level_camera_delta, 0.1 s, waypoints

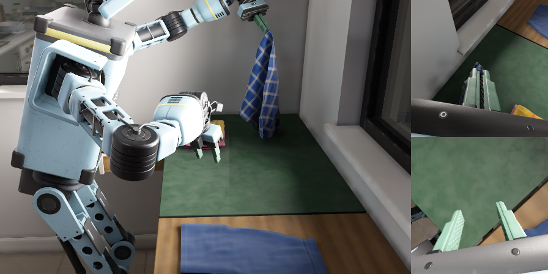R 8 563 1223, 21 91 36, 87 0 -50, 50. L 232 267 1768, 45 64 -62, -87 16 -46, 2. Base. Camera 1533, 0 38 93, 100 0 0

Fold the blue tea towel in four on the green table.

R500500500499500500500 L497472432500500500503 B500500500
